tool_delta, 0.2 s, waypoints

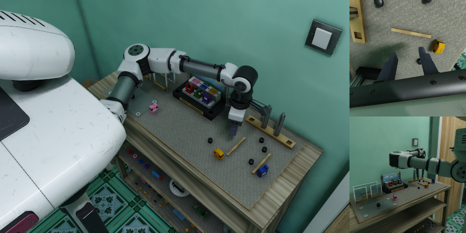R 185 841 685, -1 100 0, -36 0 -93, 44. Base. Camera 946, -3 75 66, 100 4 0

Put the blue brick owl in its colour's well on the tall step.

R546536500500501529500 B500500500
